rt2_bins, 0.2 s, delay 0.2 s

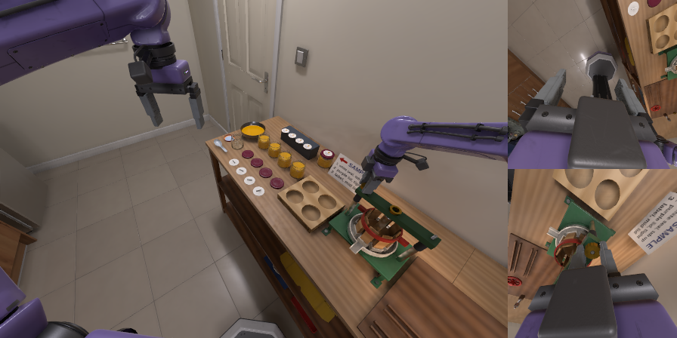R 563 -324 231, 0 0 -100, 100 -8 0, 29. L 494 227 482, 0 0 -100, 0 -100 0, 94. Base. Camera 131 8 708, 70 8 -71, 11 -99 0

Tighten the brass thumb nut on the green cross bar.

0 128 128 128 127 129 37 188 128 128 128 128 128 128 0 128 128 128
